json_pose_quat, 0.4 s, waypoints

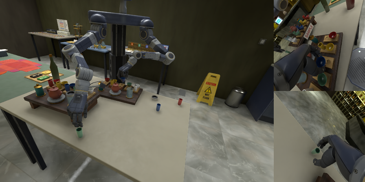R 668 -384 95, -1 0 -100, 90 -43 -1, 48, tips 15 15 124, 23 79 125, 7 78 125, -10 41 66, -21 40 60. L 224 -41 111, 0 1 -100, -5 100 1, 36, tips 15 -20 124, 24 -71 126, 6 -71 125, -10 -42 56, -22 -42 51. Base. Camera 1197 -340 560, -79 36 -49, 37 92 9
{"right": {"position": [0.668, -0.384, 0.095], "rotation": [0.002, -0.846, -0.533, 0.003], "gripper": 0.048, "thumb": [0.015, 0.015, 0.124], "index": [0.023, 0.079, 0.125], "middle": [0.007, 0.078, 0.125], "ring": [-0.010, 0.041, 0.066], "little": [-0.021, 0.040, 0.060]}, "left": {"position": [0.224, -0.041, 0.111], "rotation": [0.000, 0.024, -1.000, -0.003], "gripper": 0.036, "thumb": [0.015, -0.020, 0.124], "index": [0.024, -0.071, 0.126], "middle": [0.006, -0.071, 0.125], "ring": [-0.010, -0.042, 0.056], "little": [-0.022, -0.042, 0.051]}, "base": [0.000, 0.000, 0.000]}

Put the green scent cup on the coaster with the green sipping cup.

{"right": {"position": [0.685, -0.407, 0.080], "rotation": [-0.002, -0.869, -0.494, 0.002], "thumb": [0.015, 0.016, 0.124], "index": [0.023, 0.078, 0.125]}, "left": {"position": [0.216, -0.049, 0.084], "rotation": [0.004, -0.005, -1.000, -0.002], "gripper": 0.022, "thumb": [0.016, -0.034, 0.122], "index": [0.023, -0.064, 0.124], "middle": [0.006, -0.065, 0.123], "little": [-0.021, -0.042, 0.051]}}
